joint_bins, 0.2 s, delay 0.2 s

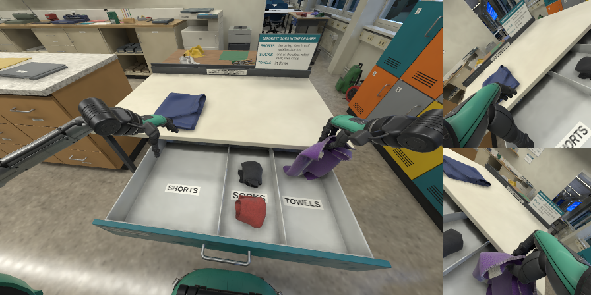R joints 79 83 -75 119 59 -40 33, 547 -286 883, 21 6 -97, 94 26 22, 6, tips 16 30 124, 22 52 126, 4 52 125, -12 45 121, -28 88 110. L joints 39 69 -30 123 53 -62 31, 522 244 871, 10 -3 -99, -96 25 -11, 96, tips 15 11 123, 21 -105 125, 4 -104 125, -12 -105 122, -28 -100 105. Torso joints 186. Base. Head 6 36. Camera 172 9 1231, 68 8 -73, 10 -100 -2

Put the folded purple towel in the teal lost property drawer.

123 134 125 135 116 134 140 0 128 128 128 128 128 128 128 128 128 128 128 128 128 128 128 128 128 128 128 128 128 128 255 128 128 128 128 128 128 128 128 128 128 128 128 128 128 128 128 128 128 128 128 128
